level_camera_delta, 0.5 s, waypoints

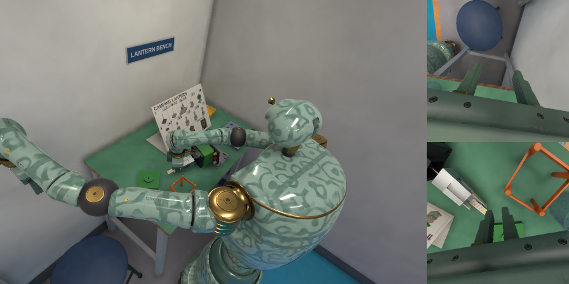R -7 806 652, 7 99 12, 14 11 -98, 15. L -443 668 402, 0 100 0, -81 0 58, 54. Base. Camera 923, 14 67 73, 98 -20 0

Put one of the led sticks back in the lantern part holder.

R493548548510449498500 L500500500 B500500500
